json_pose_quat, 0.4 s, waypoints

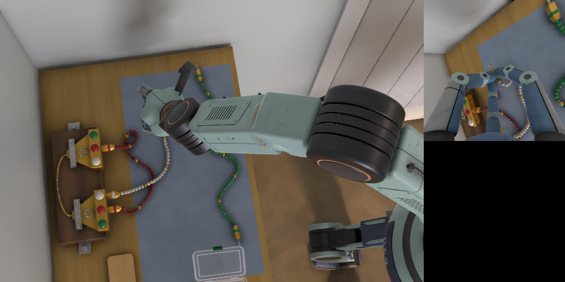R 497 -348 59, 32 -50 -81, -49 65 -59, 1, tips 0 -5 141, 10 2 143, -10 2 143. Base. Camera 429 124 1299, -4 -29 -96, -99 10 1
{"arm": {"position": [0.497, -0.348, 0.059], "rotation": [0.077, -0.295, 0.904, -0.299], "gripper": 0.001, "thumb": [0.000, -0.005, 0.141], "index": [0.010, 0.002, 0.143], "middle": [-0.010, 0.002, 0.143]}, "base": [0.000, 0.000, 0.000]}

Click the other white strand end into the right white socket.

{"arm": {"position": [0.520, -0.296, 0.063], "rotation": [0.167, -0.501, 0.811, -0.252], "gripper": 0.012, "thumb": [0.000, 0.004, 0.135], "index": [-0.018, -0.007, 0.123], "middle": [0.018, -0.006, 0.123]}}
